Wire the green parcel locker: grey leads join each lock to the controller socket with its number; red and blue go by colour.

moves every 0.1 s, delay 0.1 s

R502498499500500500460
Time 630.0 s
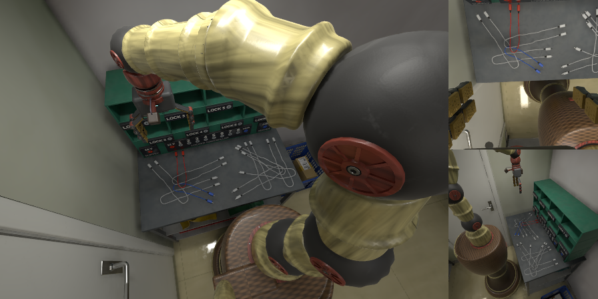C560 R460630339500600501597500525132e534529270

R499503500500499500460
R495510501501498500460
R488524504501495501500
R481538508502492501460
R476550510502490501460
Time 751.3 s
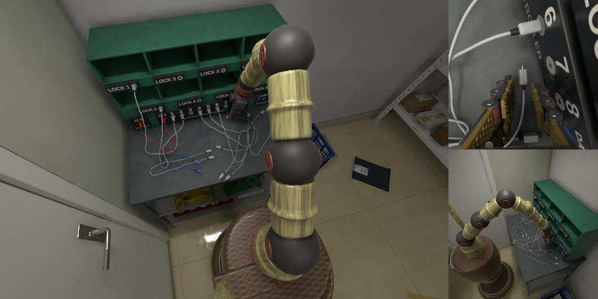C560 R516713428480596521499479598025e537569345

R498512502500500500475
R498507501
hold
hold
hold
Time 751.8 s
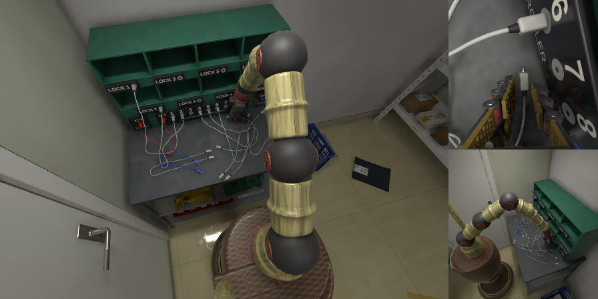C560 R515718429480596520499479598020e536572347

hold
R501498499
hold
hold
hold
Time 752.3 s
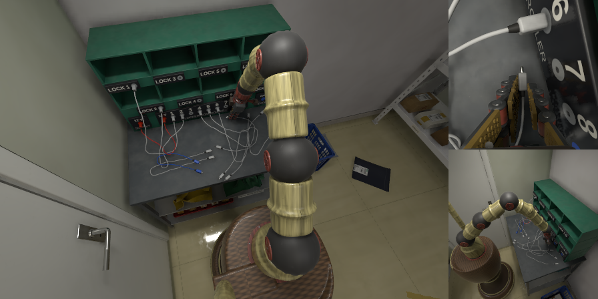C560 R515718429480596520499479598012e536572347

hold
R501493496
R502485493500502500500
R503469490498512500500
R503456489496523501500
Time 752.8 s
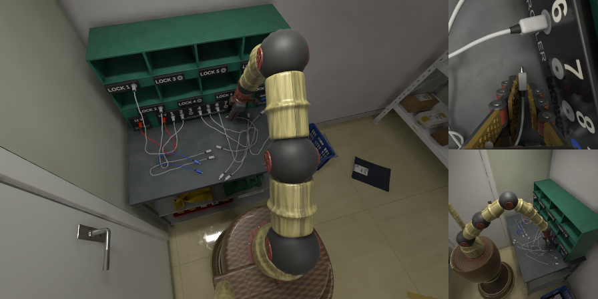C560 R516715427481596521502479598012e537567343

R497448489495531501500
R488451486494535502500
R473461482494536503500
R459471480495536504500
R449477478495536504500
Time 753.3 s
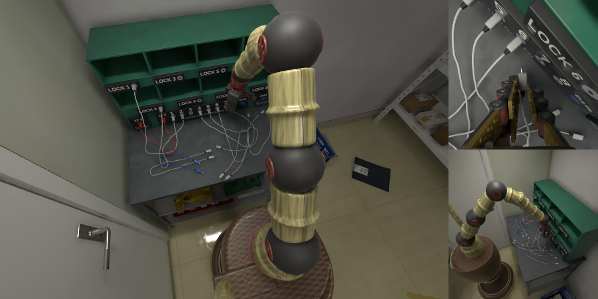C560 R509693421489597521555488582012e530553329

R446478477496536505500
R448479477497536505500
R452480479498534506500
R462485488499526505500
R474490499499518504500
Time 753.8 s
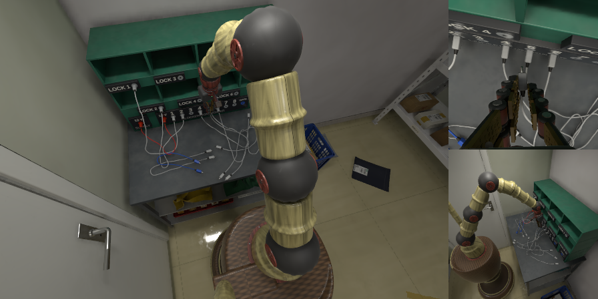C560 R483683410494597522593498536012e519549320

R486495509499510502500
R493497514
R497498510500500501500
hold
hold
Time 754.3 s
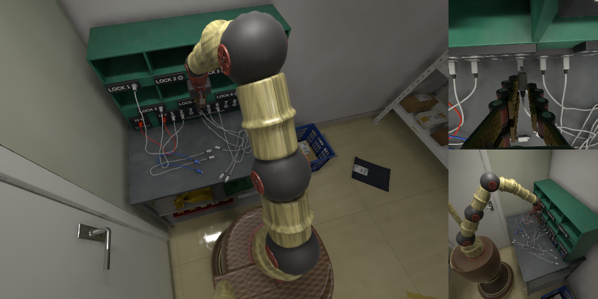C560 R477681414494597522597500525012e516551322

R501497498
hold
hold
hold
R501498502
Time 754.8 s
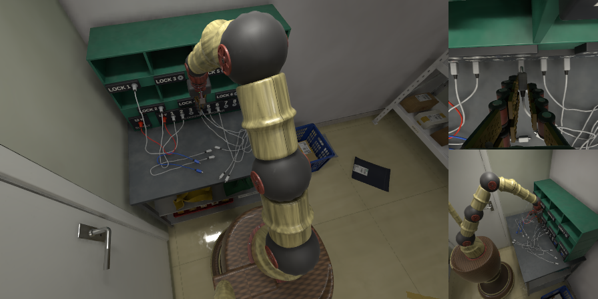C560 R476681414494597522597501525012e516551322

R501498504
R501498505
R501499505501500500500
R500499505
R500498505
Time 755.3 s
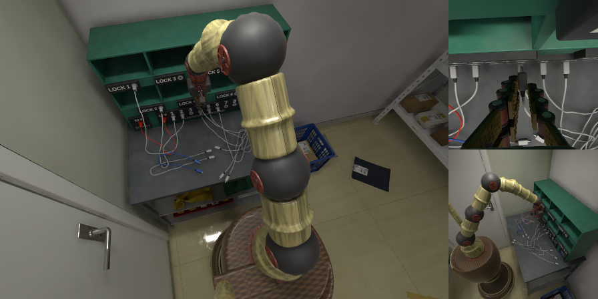C560 R476681417494597522597500525012e516552323

R499498505
R500498505
R500497505
R499496507
R498496508
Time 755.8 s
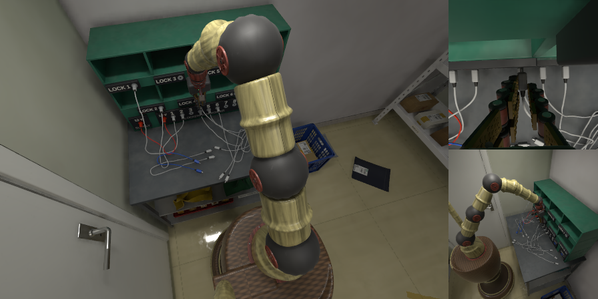C560 R476681419494597522597500525012e515554326

R498496508
R498496508
R498495509
R497495511
R497495513
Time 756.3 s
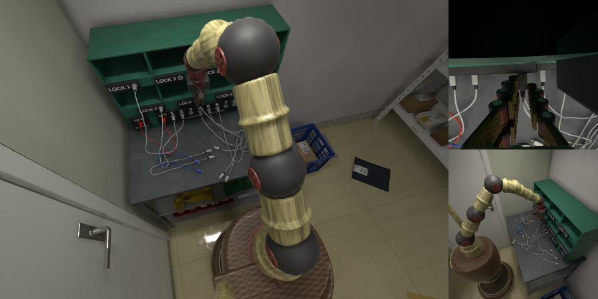C560 R475681422495598521597500525012e514556328

R501499501500500500500
R500498500502500501500
hold
hold
hold
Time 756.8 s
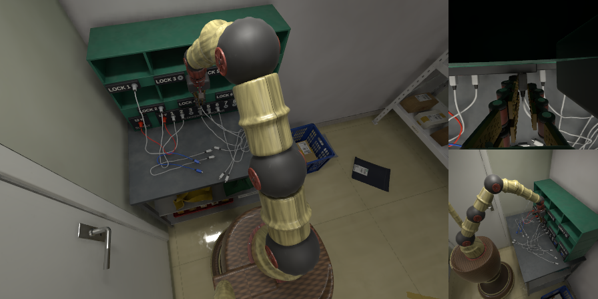C560 R475681421495598520597500525012e515555327

hold
R501497499503500501500
R501497497
hold
hold
